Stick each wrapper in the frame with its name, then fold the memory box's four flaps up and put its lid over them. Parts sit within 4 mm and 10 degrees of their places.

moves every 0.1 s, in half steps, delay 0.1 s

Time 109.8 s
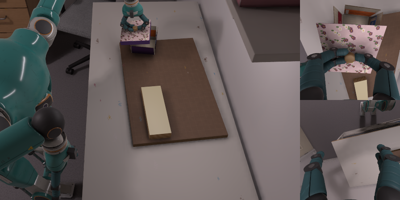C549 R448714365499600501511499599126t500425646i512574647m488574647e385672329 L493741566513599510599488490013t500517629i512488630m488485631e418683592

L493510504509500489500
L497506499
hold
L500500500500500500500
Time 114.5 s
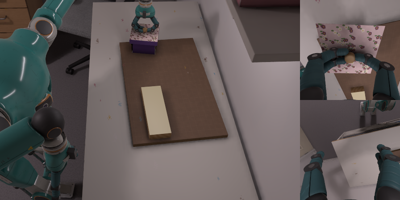C549 R448714364499600501511499599126t500425646i512574647m488574647e385672329 L505754579501600500599499488013t500517629i512489631m488486630e431692591

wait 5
Lt500496498i500502499m500505497
Lt500499500i500501500m500501500
Lt500501500i500499500m500499500
Lt500503500i500497500m500497500
Lt500504500i500496500m500496500
Lt500507500i500489500m500493500
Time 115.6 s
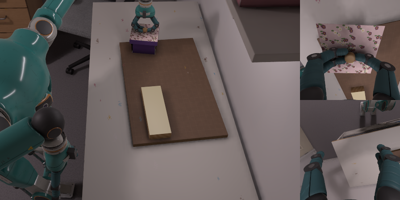C549 R448714365499600501511499599126t500425646i512574647m488574647e385672329 L505754579501600500599499488016t500519630i512488631m488484630e431692591

Li500490500m500493500
Lt500502500m500496501
Li500497500
hold
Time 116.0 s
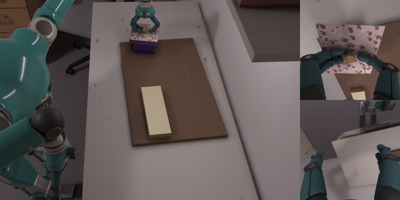C549 R448714365499600501511499599126t500425646i512574647m488574647e385672329 L505754579501600500599499488031t500525630i512478631m488477630e431692591

L500492500
L497478499
L489462495
L478450488
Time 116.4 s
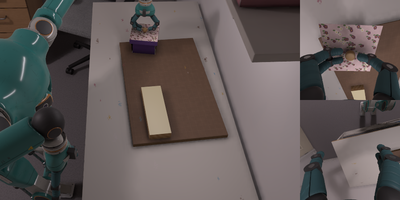C549 R449714365499600501511500599126t500425646i512574647m488574647e385672329 L505751579501600500599499488030t500524630i512477631m488477631e431691591

L459444481
L436448473
L419458465
L411470460
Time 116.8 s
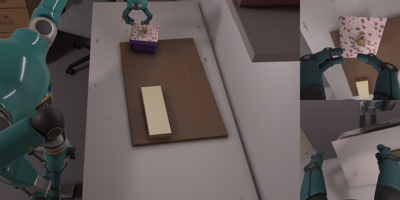C549 R449714365499600501511500599126t500425646i512574647m488574647e385672329 L494739574501600500599499488030t500524630i512477631m488477631e423686591

L414482461
L424490464
L435496471499500503500e448488498
L451498477
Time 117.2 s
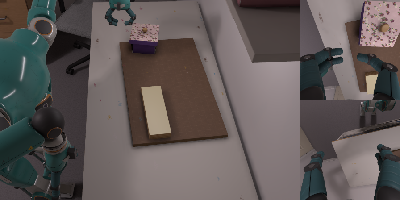C549 R448714365499600501511499599126t500425646i512574647m488574647e385672329 L476735566501600500599499488030t500524630i512477631m488477631e406678591

L466500484
L477500491
L487500494
hold
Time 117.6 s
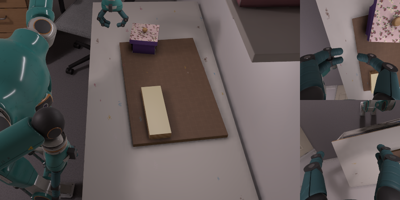C549 R448714365499600501511499599126t500425646i512574647m488574647e385672329 L469735563500600500599500488030t500524630i512477631m488477631e400677590

hold
hold
hold
hold
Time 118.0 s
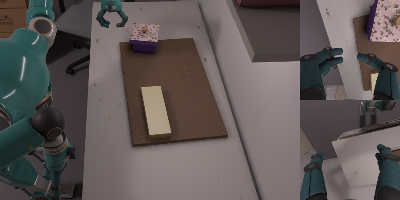C549 R448714365499600501511499599126t500425646i512574647m488574647e385672329 L469735563500600500599500488030t500524630i512477631m488477631e399677590

hold
hold
hold
hold
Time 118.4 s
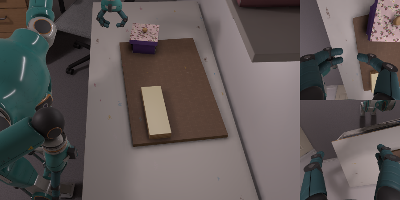C549 R448714365499600501511499599126t500425646i512574647m488574647e385672329 L469735563500600500599500488030t500524630i512477631m488477631e399677590

done
